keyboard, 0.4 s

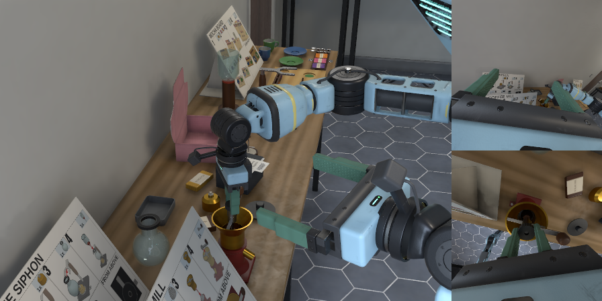R 2 795 1127, 1 100 0, -26 0 97, 30. L 79 392 585, -76 7 65, 63 -16 76, 110. Base. Camera 1792, -1 50 87, 100 2 0

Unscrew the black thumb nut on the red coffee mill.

R> e35 z13
